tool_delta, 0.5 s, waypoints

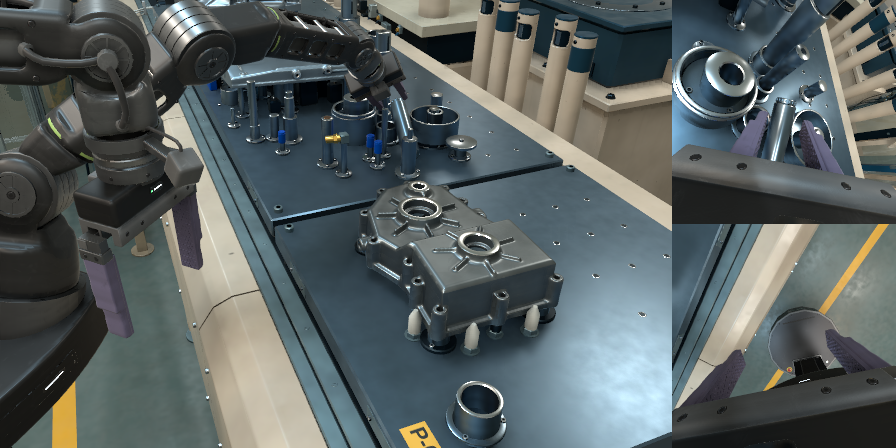R -193 413 501, 0 100 0, -41 0 -91, 110. L 119 504 1260, 35 65 67, 89 -46 -2, 45. Camera 617, 0 55 83, 100 0 0

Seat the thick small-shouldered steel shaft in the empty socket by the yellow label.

R500500500500500500500 L501501567502500504500
